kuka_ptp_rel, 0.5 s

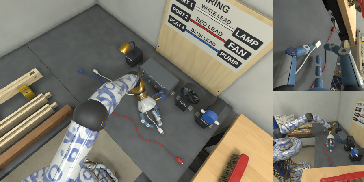R joints -21 65 -3 66 136 -84 17, 584 -5 38, -12 -80 -58, -90 -16 41, 34, tips 0 -25 147, 22 12 147, -21 13 146. Torso joints 542. Base. Camera 340 -65 826, 34 29 -90, 71 -70 4

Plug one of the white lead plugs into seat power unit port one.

PTP_REL {A1 1.93, A2 0.44, A3 -0.55, A4 2.82, A5 -1.55, A6 3.87, A7 0.76}
